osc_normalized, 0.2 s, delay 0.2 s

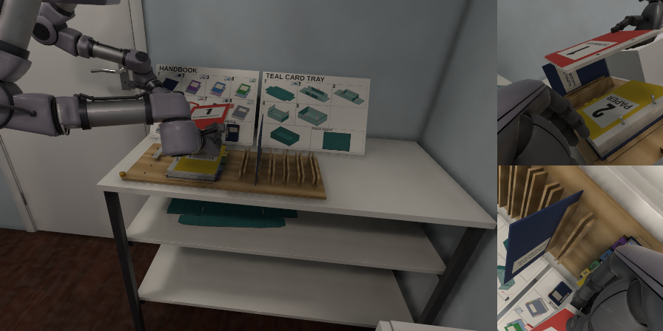R 300 -121 184, 32 92 22, 25 14 -96, 0, tips 15 38 124, 21 53 125, 5 53 125, -11 53 121, -29 51 109. L 181 164 104, 11 -42 -90, -81 49 -33, 30, tips 15 -24 124, 22 -69 126, 5 -69 125, -11 -40 66, -27 -38 60. Base. Camera 193 -885 491, 23 85 -48, 97 -24 5

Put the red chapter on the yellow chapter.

[-0.018, 0.006, -0.115, -0.009, -0.003, 0.004, 1.00, 0.000, 0.000, 0.000, 0.000, 0.000, 0.000, 0.000, 0.000, 0.000, 0.000, 0.000, 0.000, 0.000, 0.000, 0.000, 0.000, 0.000, 0.000, 0.000, 0.000, 0.000, 0.37, 0.000, 0.000, 0.000, 0.000, 0.000, 0.000, 0.000, 0.000, 0.000, 0.000, 0.000, 0.000, 0.000, 0.000, 0.000, 0.000, 0.000, 0.000]
